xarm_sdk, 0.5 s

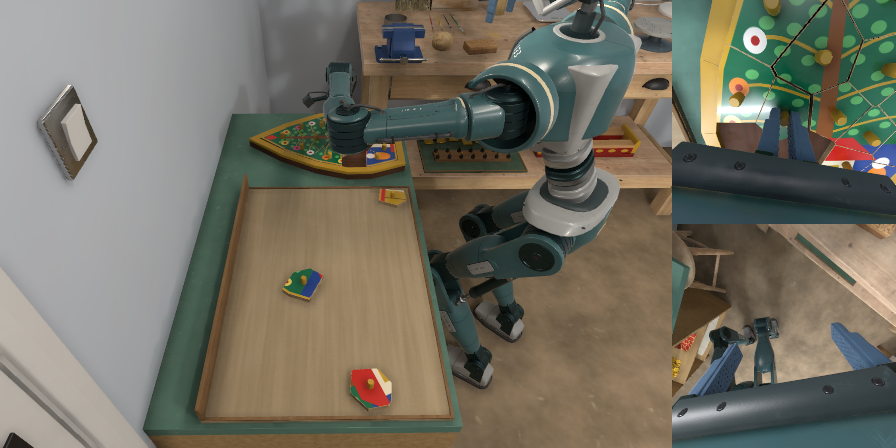R 356 -323 290, 0 0 -100, 0 -100 0, 110. L 482 250 49, 1 0 -100, 49 -87 0, 11. Base. Camera -256 1040 801, 49 -51 -71, -73 -69 0
right.set_servo_cartesian([355.8, -323.0, 290.0, -180.0, 0.0, -0.1])
right.set_gripper_position(850)
left.set_servo_cartesian([482.5, 249.7, 48.6, 179.9, -0.5, 29.1])
left.set_gripper_position(86)
base.move(0.0, 0.0, 0.0)

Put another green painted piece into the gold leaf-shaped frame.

right.set_servo_cartesian([355.9, -323.0, 289.9, -180.0, 0.0, 0.0])
left.set_servo_cartesian([482.7, 250.1, 47.5, 179.9, -0.5, 29.0])
left.set_gripper_position(203)
base.move(-0.1, 0.0, 0.0)
